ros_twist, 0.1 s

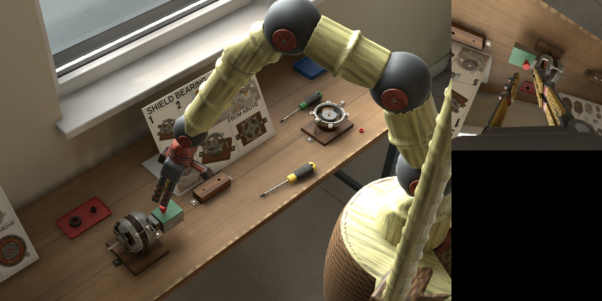R 636 184 197, 31 9 -95, -29 96 -1, 33. Base. Camera -191 965 1493, 44 -55 -71, -78 -62 0

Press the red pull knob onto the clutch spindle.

twist: {linear: {x: -0.148, y: -0.046, z: 0.096}, angular: {x: 0.00, y: 0.00, z: 0.00}}
gripper: {position: 0.070}
cmd_vel: {linear: {x: 0.000, y: 0.000}, angular: {z: 0.00}}
